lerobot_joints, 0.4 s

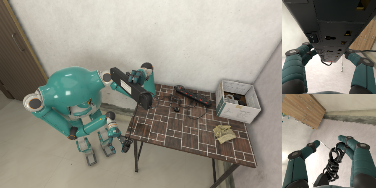R joints 58 -11 -50 93 -56 -94 -61, 512 108 60, 93 -18 -32, -1 86 -50, 47, tips 0 -33 145, 12 31 147, -12 31 147. L joints 75 50 31 120 83 -71 5, 508 227 521, 65 -73 20, 14 -14 -98, 62, tips 0 43 145, 12 -36 146, -12 -36 147. Torso joints 355. Camera 977 -9 972, -63 37 -68, 51 86 0
{"right_j1.pos": 57.9, "right_j2.pos": -11.2, "right_j3.pos": -50.4, "right_j4.pos": 93.4, "right_j5.pos": -55.8, "right_j6.pos": -94.1, "right_j7.pos": -60.6, "right_grip.pos": 37, "right_thumb_x.pos": 0.0, "right_thumb_y.pos": -32.7, "right_thumb_z.pos": 145.1, "right_index_x.pos": 11.5, "right_index_y.pos": 31.4, "right_index_z.pos": 146.8, "right_middle_x.pos": -11.5, "right_middle_y.pos": 30.9, "right_middle_z.pos": 146.6, "left_j1.pos": 75.4, "left_j2.pos": 50.3, "left_j3.pos": 31.0, "left_j4.pos": 120.2, "left_j5.pos": 82.7, "left_j6.pos": -70.6, "left_j7.pos": 4.6, "left_grip.pos": 49, "left_thumb_x.pos": 0.0, "left_thumb_y.pos": 42.8, "left_thumb_z.pos": 144.7, "left_index_x.pos": 11.5, "left_index_y.pos": -36.3, "left_index_z.pos": 146.1, "left_middle_x.pos": -11.5, "left_middle_y.pos": -35.7, "left_middle_z.pos": 146.7, "t1.pos": 354.8}

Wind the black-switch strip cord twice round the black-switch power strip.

{"right_j1.pos": 61.4, "right_j2.pos": -11.3, "right_j3.pos": -50.3, "right_j4.pos": 89.4, "right_j5.pos": -55.2, "right_j6.pos": -94.7, "right_j7.pos": -66.7, "right_grip.pos": 40, "right_thumb_x.pos": 0.0, "right_thumb_y.pos": -32.4, "right_thumb_z.pos": 145.0, "right_index_x.pos": 11.5, "right_index_y.pos": 31.3, "right_index_z.pos": 146.8, "right_middle_x.pos": -11.5, "right_middle_y.pos": 39.2, "right_middle_z.pos": 147.5, "left_j1.pos": 75.3, "left_j2.pos": 49.6, "left_j3.pos": 31.1, "left_j4.pos": 120.5, "left_j5.pos": 82.2, "left_j6.pos": -69.4, "left_j7.pos": 3.6, "left_grip.pos": 37, "left_thumb_x.pos": 0.0, "left_thumb_y.pos": 8.6, "left_thumb_z.pos": 136.4, "left_index_x.pos": 11.5, "left_index_y.pos": -18.6, "left_index_z.pos": 142.1, "left_middle_x.pos": -11.5, "left_middle_y.pos": -14.4, "left_middle_z.pos": 141.7, "t1.pos": 354.9}
